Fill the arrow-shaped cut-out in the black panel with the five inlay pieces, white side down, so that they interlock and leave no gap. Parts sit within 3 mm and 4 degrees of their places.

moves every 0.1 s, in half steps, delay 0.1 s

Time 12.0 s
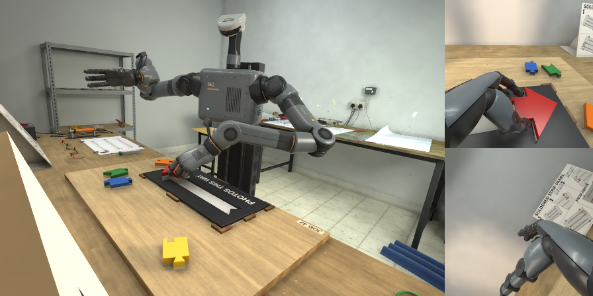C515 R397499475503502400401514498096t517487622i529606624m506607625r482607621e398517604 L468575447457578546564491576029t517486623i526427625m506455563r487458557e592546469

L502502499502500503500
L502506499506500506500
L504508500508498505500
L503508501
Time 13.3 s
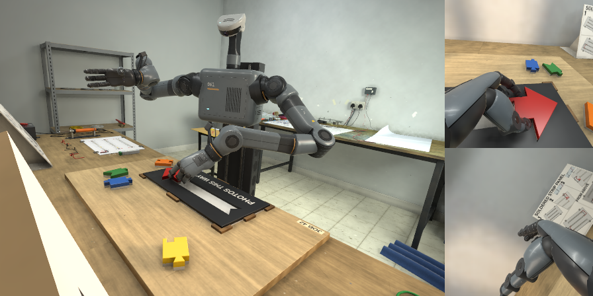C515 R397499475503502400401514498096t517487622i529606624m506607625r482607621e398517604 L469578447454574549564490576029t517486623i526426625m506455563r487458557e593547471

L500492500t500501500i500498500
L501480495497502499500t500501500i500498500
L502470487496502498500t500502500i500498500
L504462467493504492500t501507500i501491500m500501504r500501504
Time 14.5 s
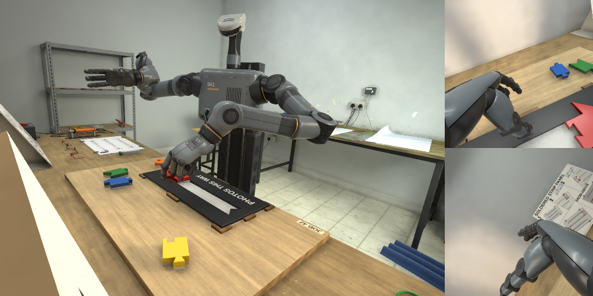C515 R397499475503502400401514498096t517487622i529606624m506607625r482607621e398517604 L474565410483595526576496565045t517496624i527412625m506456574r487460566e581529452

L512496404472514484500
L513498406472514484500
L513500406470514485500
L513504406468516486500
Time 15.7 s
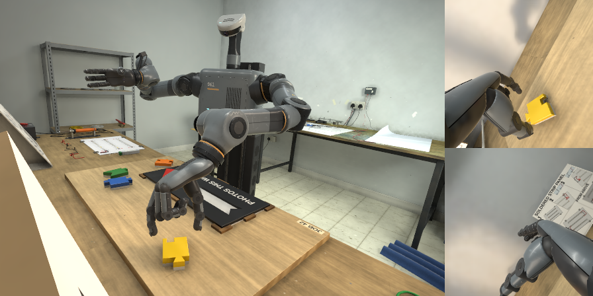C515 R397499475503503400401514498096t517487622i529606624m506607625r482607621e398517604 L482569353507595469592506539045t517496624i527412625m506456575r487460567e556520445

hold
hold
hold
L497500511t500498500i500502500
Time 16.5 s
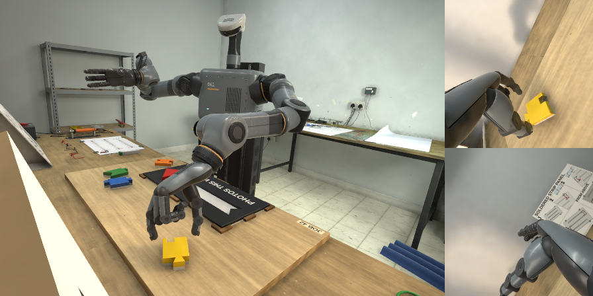C515 R397499475503502400401514498096t517487622i529606624m506607625r482607621e398517604 L482573355508594468592506538040t517492624i527416625m506456575r487460567e558523446

L500530500t500494500i499506500m500500498r500500498
L500520500t500498500i500504500m500501500r500499500
L500514500t500497500i500504500m500500501r500500501
L500506500t500498500i500505500m500500501r500500501
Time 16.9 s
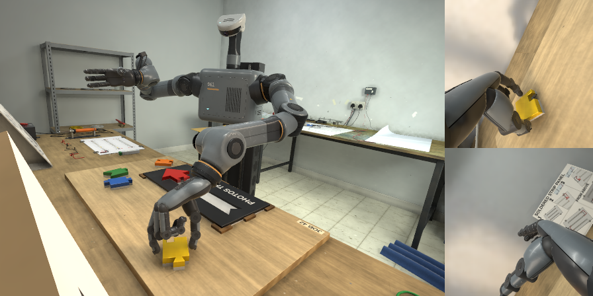C515 R397499475503503400401514498096t517487622i529606624m506607625r482607621e398517604 L481579355507594468592506538033t517488624i527420625m506456574r487460566e556525447

Lt500497500i500505500
L500500500t500497500i500506500
Lt500499500i500502500
Lt500495500i499506499m500500499r500500499
Lt501489499i499511498m500500497r500500497
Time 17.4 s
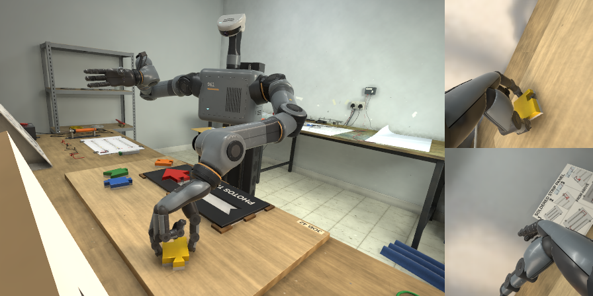C515 R397499475503502400401514498096t517487622i529606624m506607625r482607621e398517604 L481580355507594468592506538030t517487624i526424625m506456575r487460567e556525447

Lt501486498i499513497
Lm500500497r500500497
L501498502t502485498i499514497m500500497r500500497
L500488504498504501500m500500497r500500497
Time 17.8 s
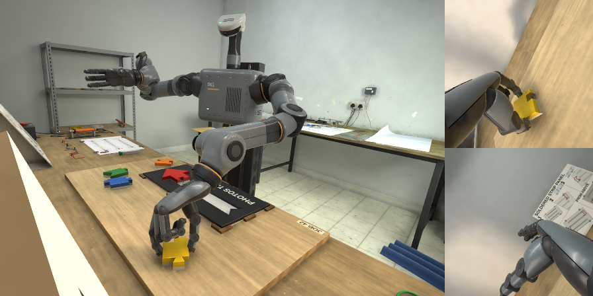C515 R397499475503502400401514498096t517487622i529606624m506607625r482607621e398517604 L481580355507594468592506538028t516486623i526426625m506456571r487460563e556525447

L499476510498510501500m500500497r500500497
L498472520500516500500
L499472529502524499500i499514497m500500497r500499497
L498474536500532500500
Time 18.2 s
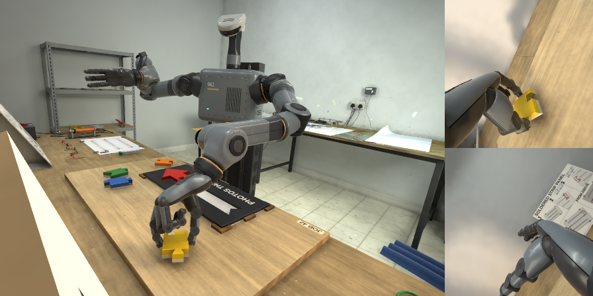C515 R397499475503502400401514498096t517487622i529606624m506607625r482607621e398517604 L481575358504594467595506529028t516486623i526426625m506456568r487460560e561523446

L499478540500536500500
L498482543502538499500m500500497r500499498
L498484543502540499500e519490500
L498486543500540500500e518488499
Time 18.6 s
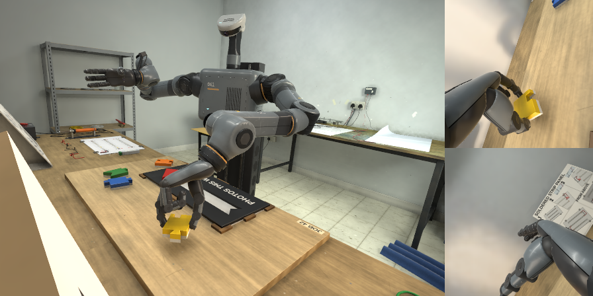C515 R397499475503502400401514498096t517487622i529606624m506607625r482607621e398517604 L480570367495594466600506502028t516486623i526426625m506456565r487458557e567522446

L498488543501538502500
L500490542503538501500
L498492543502540499500
L498492543502540499500
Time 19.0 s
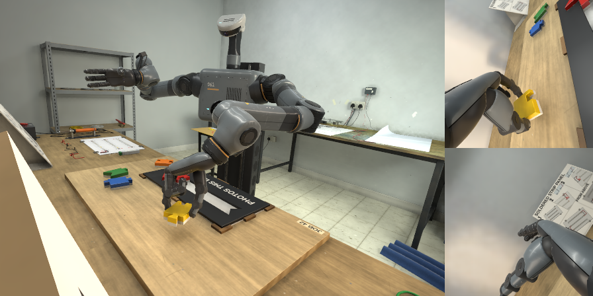C515 R397499475503502400401514498096t517487622i529606624m506607625r482607621e398517604 L480568376486594469596506473028t516486623i526426625m506456564r487458556e570521447

L498492543502538499500
L498494543502538499500
L498496543502538499500
L498496543500538500500
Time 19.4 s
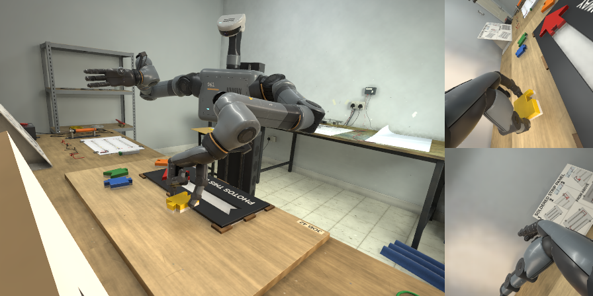C515 R397499475503502400401514498096t517487622i529606624m506607625r482607621e398517604 L479567386478594474584505446028t516486623i526426625m506456564r487458556e569521446

L498496543500538500500
L498496543502538499500
L497496542502540499500
L499496540502538499500
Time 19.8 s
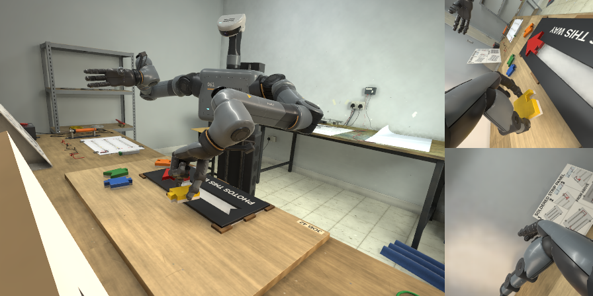C515 R397499475503502400401514498096t517487622i529606624m506607625r482607621e398517604 L479566395471594481565505424028t516486623i526426625m506456564r487458556e567522446

L499496540502538499500e486492497
L499498540500538500500
L500500542500538500500
L498498543502538499500
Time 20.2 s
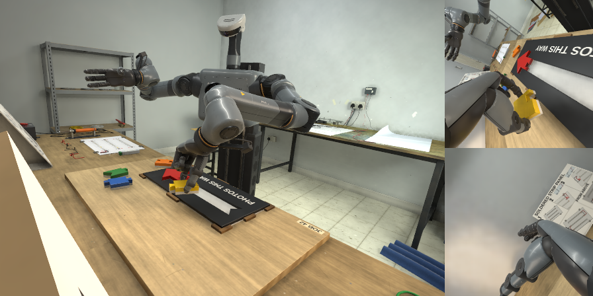C515 R397499475503503400401514498096t517487622i529606624m506607625r482607621e398517604 L478566405467594491540505409028t516486623i526426625m506456564r487458556e564521446

L497498542502538499500t504486498m500499500r500499500
L498500539502538499500
L499502540500538500500
L500502542500538500500
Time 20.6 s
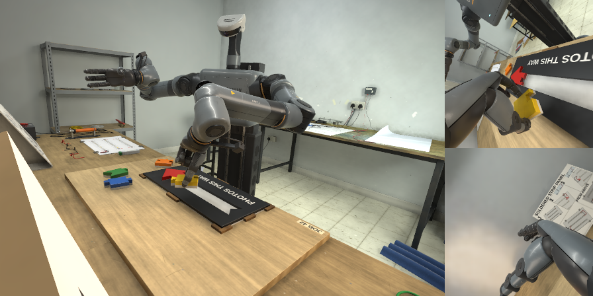C515 R397499475503502400401514498096t517487622i529606624m506607625r482607621e398517604 L478565414466594501512505401029t517486623i526426625m506455564r486457556e560521445

L500502542502538499500
L497502542502538499500e481494500
L496504540500538500500e484484496
L496504540500538500500e484474493
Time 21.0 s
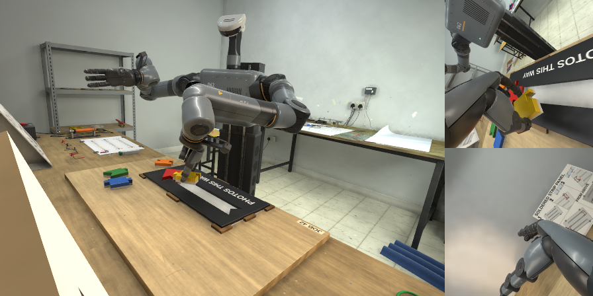C515 R397499475503502400401514498096t517487622i529606624m506607625r482607621e398517604 L478566424467594511482506402029t518486623i526426625m506455564r486457556e556520445

L499504540499536498500e483470491
L499506540499538498500t501486498e485468495
L499510540500536500500e484476496
L499512533502532499500e483482499
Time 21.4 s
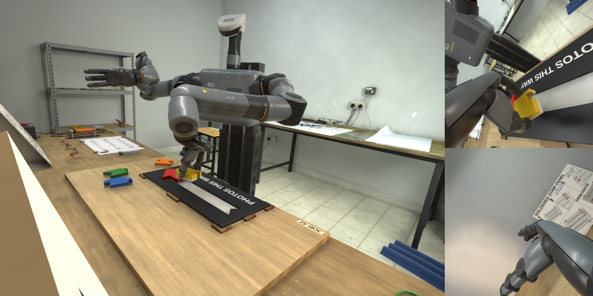C515 R397499475503502400401514498096t517487622i529606624m506607625r482607621e398517604 L477568433472594519455505411029t517486623i526426625m506455564r486457556e553514444

L498514527502526499500e483482499
L498514520500518500500
L500514512500510500500
hold
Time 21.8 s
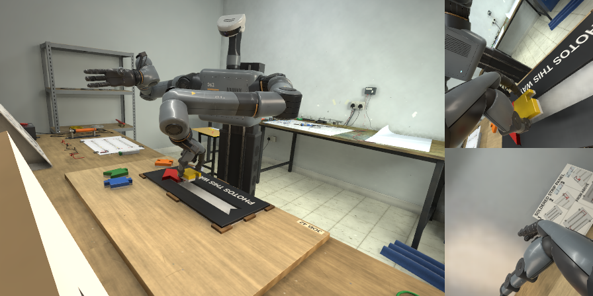C515 R397499475503502400401514498096t517487622i529606624m506607625r482607621e398517604 L477571439476594524440505420029t517486623i526426625m506455564r486457556e550513444

hold
L500500500500500500500
hold
hold
L502502499
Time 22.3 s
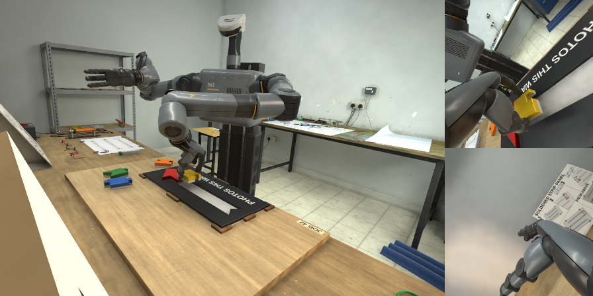C515 R397499475503502400401514498096t517487622i529606624m506607625r482607621e398517604 L477572439476594525439506421029t517486623i526426625m506455564r486457556e550513444

L502504496
L501508497
L500508500
L501508502
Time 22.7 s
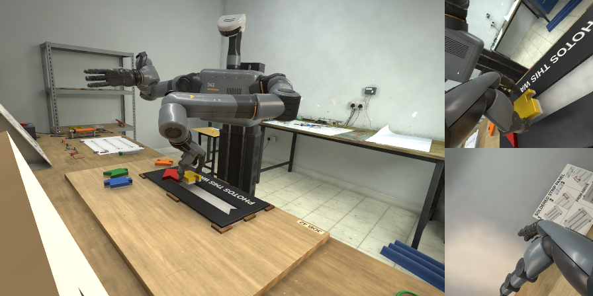C515 R397499475503503400401514498096t517487622i529606624m506607625r482607621e398517604 L477573439476594525439506421029t517486623i526426625m506455564r486457556e549514444

L501510502
L498510501
L498510501
L498510501
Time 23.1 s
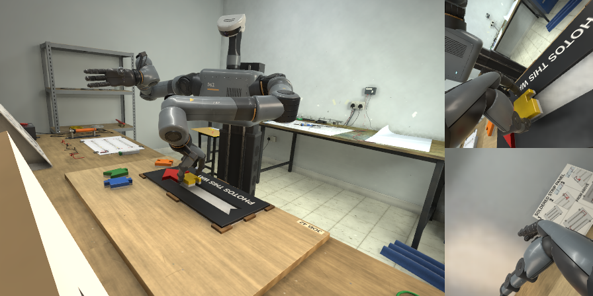C515 R397499475503502400401514498096t517487622i529606624m506607625r482607621e398517604 L477575439476594525439506421029t516486623i526426625m506455564r486457556e549515444

L500510500
L500508500
L500508500
hold
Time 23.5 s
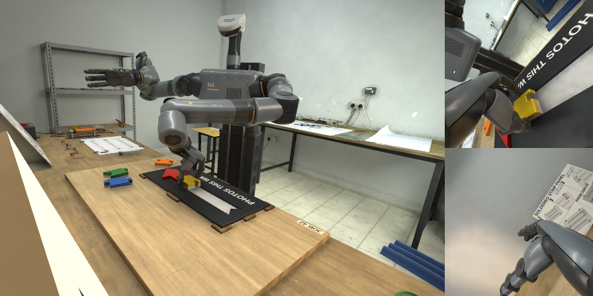C515 R397499475503502400401514498096t517487622i529606624m506607625r482607621e398517604 L477577439476594525439506421029t516486623i526426625m506455564r486457556e549516444

hold
hold
L500500500t501493500i499507499
L500502500t501500500i500501500
L501500502t500501500i500499500
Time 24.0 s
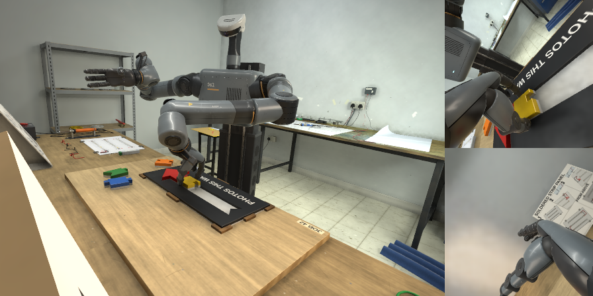C515 R397499475503502400401514498096t517487622i529606624m506607625r482607621e398517604 L477578439476594525439506421029t516486623i526426625m506455564r486457556e548516444

L500494500t500501500i500498500
L497480499498496501500t500502500i500498500
L492468498498494501500t500502500i500497500
L478460499500486500500t500507500i501491500m500501504r500501504
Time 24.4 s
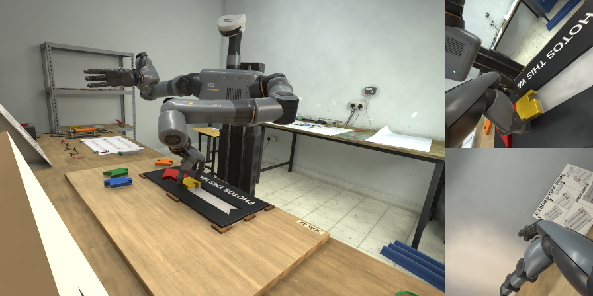C515 R397499475503503400401514498096t517487622i529606624m506607625r482607621e398517604 L477575439476594523441505419033t517488623i526423625m506455564r486457556e549514444

L464460498502476499500t500508500i501489500m500500506r500501505e487478498
L454468497500468500500t500506500i501492500m500500506r500501505
L449476496500464500500m500500506r500501505
L449482496501464502500m500501505r500501505
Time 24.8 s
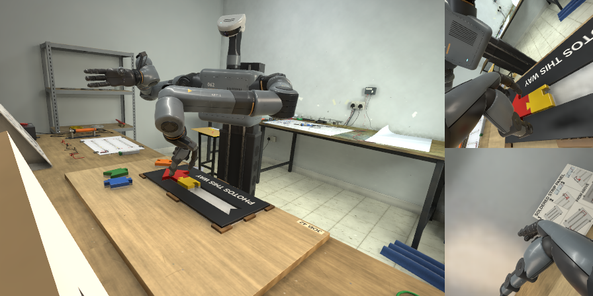C515 R397499475503502400401514498096t517487622i529606624m506607625r482607621e398517604 L468567438472594518458505409045t516495624i527413625m506455570r487458562e546511444

L449486493501464502500m500501504r500501504
L449492493500464500500
L448494494498464501500
L449496496499464503500
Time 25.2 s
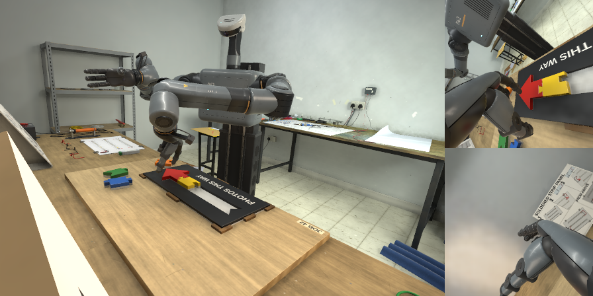C515 R397499475503503400401514498096t517487622i529606624m506607625r482607621e398517604 L456565437468594511484506401045t516496623i527413625m506457574r487459566e542511445

L449498496501464502500
L448500494500464500500e489498504
L448502494498464501500e489492502
L449502493499464503500
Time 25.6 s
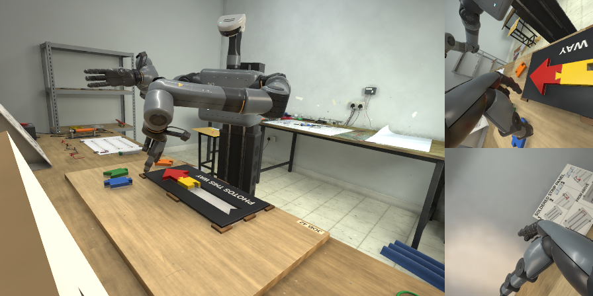C515 R397499475503502400401514498096t517487622i529606624m506607625r482607621e398517604 L444565435467594502512506401045t516496623i527413625m506457574r487459566e539511445

L448504494499464503500
L449506496500464500500
L449506496500464500500
L448508494498464501500
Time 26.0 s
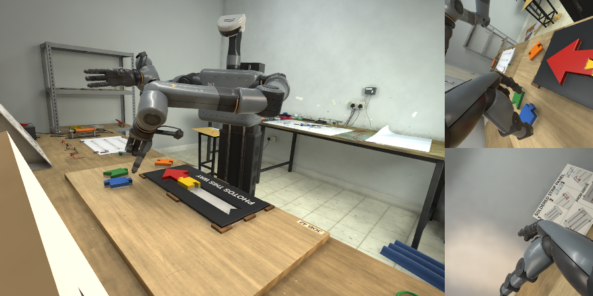C515 R397499475503503400401514498096t517487622i529606624m506607625r482607621e398517604 L433565434467594493539506408045t516496623i527413625m506457574r487459566e535511446

L449510493498464501500
L455510495499468503500
L463510497499474503500e484496505
L475512497498480501500e490494503
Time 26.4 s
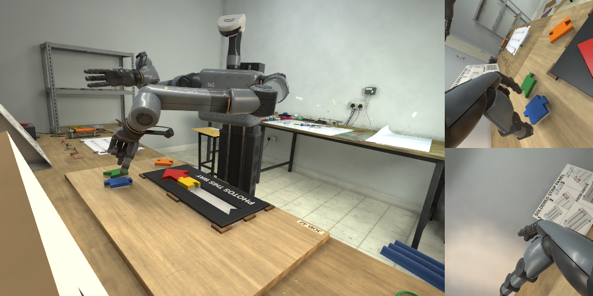C515 R397499475503502400401514498096t517487622i529606624m506607625r482607621e398517604 L422568432470594485561507421045t516496623i527413625m506457574r487459566e531511448

L483512499498488501500
L492508498498494501500
hold
hold
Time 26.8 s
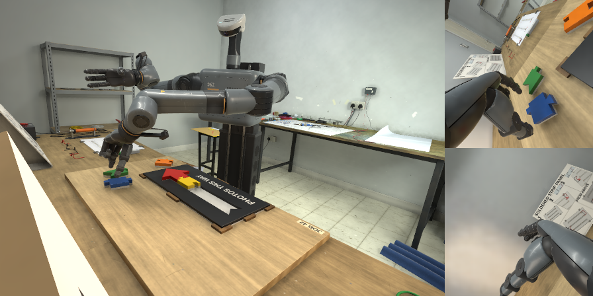C515 R397499475503502400401514498096t517487622i529606624m506607625r482607621e398517604 L419569432471594482567506426045t516496623i527413625m506457574r487459566e530511448

hold
L509500507t501496500i500504500
L516502511
L515520510t500496500
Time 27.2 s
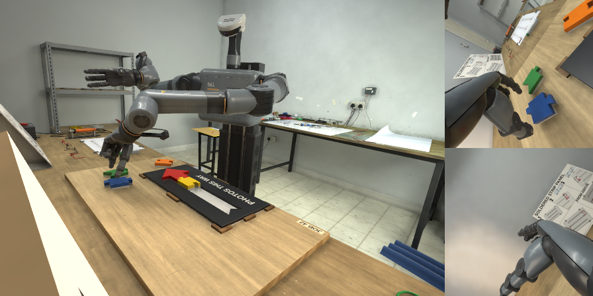C515 R397499475503502400401514498096t517487622i529606624m506607625r482607621e398517604 L420570433471594482567506426042t517494623i527414625m506457574r487459566e532511447

L508540505t500500501i500501500
L503542501t500496500i500505500m500500499
L500532500500498500500t500499500i500502500m500500501
L500520500i500505500
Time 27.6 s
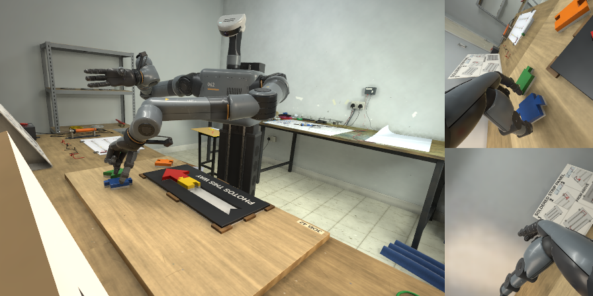C515 R397499475503503400401514498096t517487622i529606624m506607625r482607621e398517604 L422577433471594482567506426037t517491624i527418625m506457574r487459566e533515448

L501512502t500498500i500505500
L501506502t500497500
Li500505500
Lt500497500i500505500
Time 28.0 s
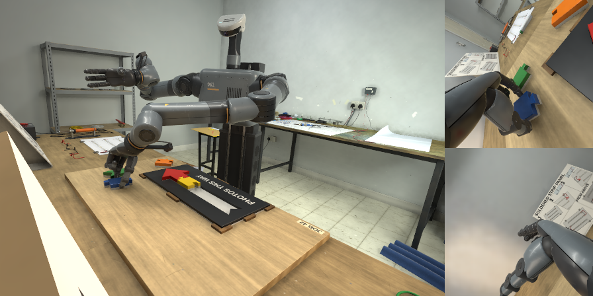C515 R397499475503502400401514498096t517487622i529606624m506607625r482607621e398517604 L422579434471594481567506426032t517489624i526423625m506457575r487459566e533516448

Lt500496500i500506500
Lt500499500i500502500
Lt500493500i499506499m500500498r500500499
Lt501488499i499511497m500500497r500500497
Lt501486499i499513497
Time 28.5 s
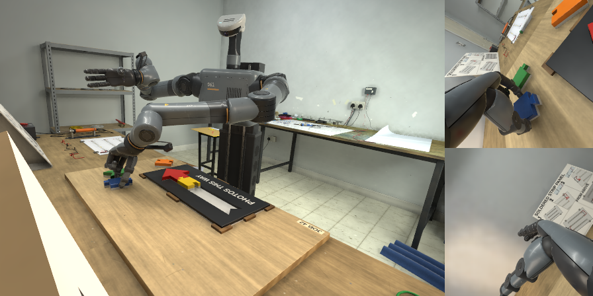C515 R397499475503502400401514498096t517487622i529606624m506607625r482607621e398517604 L422579434471594481567506426029t516487624i526427625m506457574r487459565e533516448

L502498499t501485498i499514497m500500497r500500497
L506488499500504500500t502485498m500500497r500500497
L513476499500508500500m500500497e508484493
L525472499500516500500m500500497r500500497
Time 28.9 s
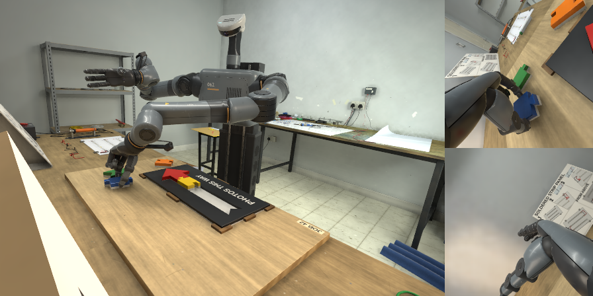C515 R397499475503502400401514498096t517487622i529606624m506607625r482607621e398517604 L423577433471594482565506424028t516486624i526427625m506456570r487459561e534515448

L538472498500524500500
L551476495500530500500m500500497r500499497
L559480493500536500500
L561484493502538499500m500500497r500499498
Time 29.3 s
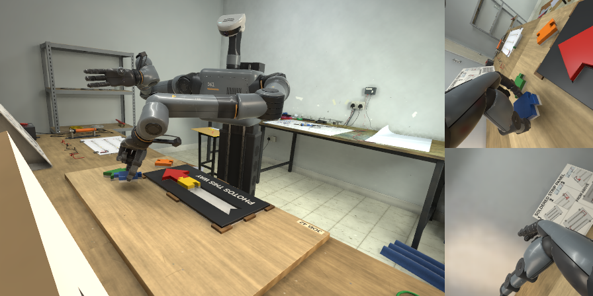C515 R397499475503502400401514498096t517487622i529606624m506607625r482607621e398517604 L433572433467594488547506412028t516486624i526427625m506456567r487459558e539514446

L563486492502538499500
L561488493501538497500e516488495
L561490493501538497500m500499498r500499499
L561492493500536500500
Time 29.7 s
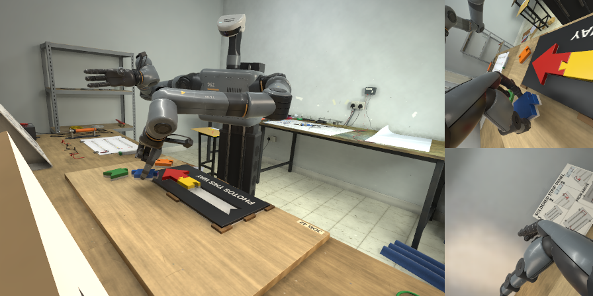C515 R397499475503502400401514498096t517487622i529606624m506607625r482607621e398517604 L447569431466594498520506402028t516486624i526427625m506456565r487458557e544512444

L561494493500536500500
L561496493501538497500
L561496493501538497500
L561498493502538499500e511492498
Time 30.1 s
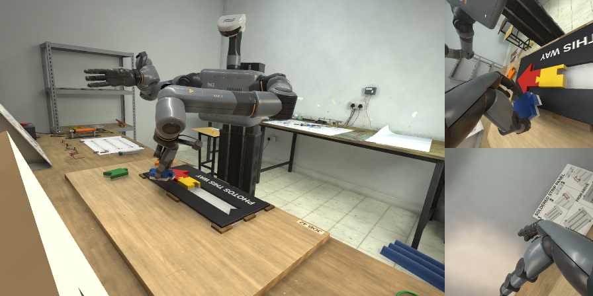C515 R397499475503502400401514498096t517487622i529606624m506607625r482607621e398517604 L460568430466594508492505400029t516486624i526427625m506455563r486457556e547512444

L561500493502538499500
L562500491499536498500
L563502492499536498500
L561504493500538500500
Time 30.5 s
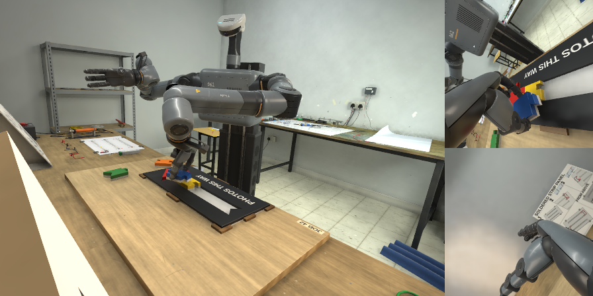C515 R397499475503502400401514498096t517487622i529606624m506607625r482607621e398517604 L474568429469594516465505406029t516486624i526427625m506455563r486457556e551511443

L560506494502538499500t504486499i499515497
L552508494501532497500e511494498
L541510494499526498500
L528512497499518498500
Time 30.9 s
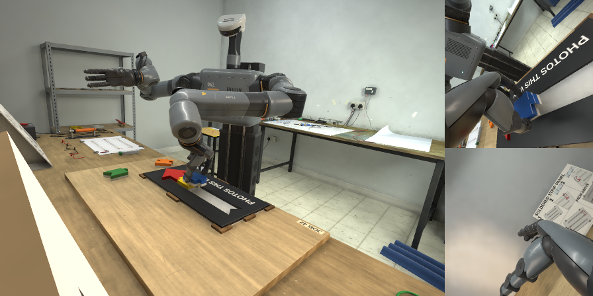C515 R397499475503502400401514498096t517487622i529606624m506607625r482607621e398517604 L486570427474594524443505418029t518487624i526427625m506455563r486457556e554511443

L518512499499510498500
L509508499500506500500
hold
hold
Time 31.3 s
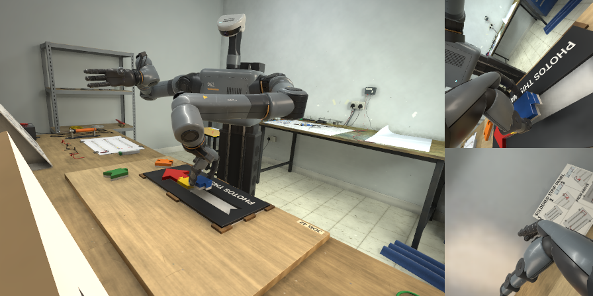C515 R397499475503502400401514498096t517487622i529606624m506607625r482607621e398517604 L488572427476594525439505421029t518487624i526427625m506455563r486457556e555512443

hold
Lt501485498i499514497
L498502501
L498506501500502500500
L501508502
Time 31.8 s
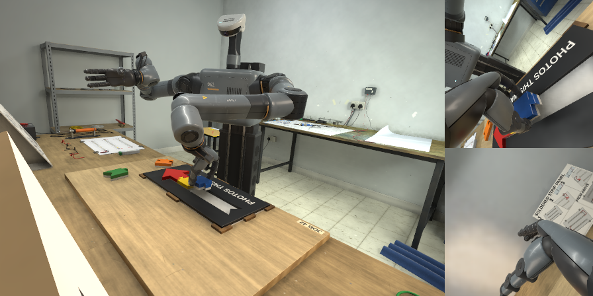C515 R397499475503502400401514498096t517487622i529606624m506607625r482607621e398517604 L488573427476594525438505421029t517487624i526427625m506455563r486457556e554512443

L501510502
L500510500
L498508501
L498508501
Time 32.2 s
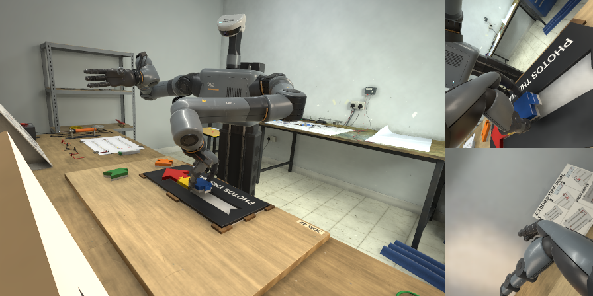C515 R397499475503502400401514498096t517487622i529606624m506607625r482607621e398517604 L488575428476594525438505422029t517487624i526427625m506455563r486457556e554513444

L498510501
L499510503
L501508502
L500508500
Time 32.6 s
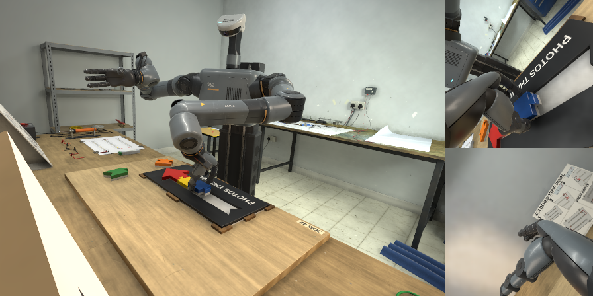C515 R397499475503503400401514498096t517487622i529606624m506607625r482607621e398517604 L488577428476594525438505422029t517487624i526427625m506455563r486457556e553514444

L500508500
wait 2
Lt502489499i499511498
L500502500t501496500i500504500
L500500500t500501500i500499500
L500494500t500501500i500499500
